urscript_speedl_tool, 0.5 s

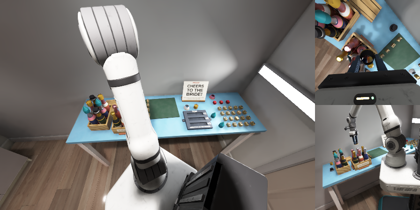R -222 515 538, 0 100 1, 64 0 77, 44. Base. Head -57 49. Camera 765, 0 75 66, 100 0 0

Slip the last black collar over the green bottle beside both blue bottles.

speedl(in_tool([-0.103, 0.010, 0.039, -0.01, 0.00, -0.05]), a=5)
rq_move(154)
set_base([0.000, 0.000, 0.000])
set_head([0.00, 0.00])
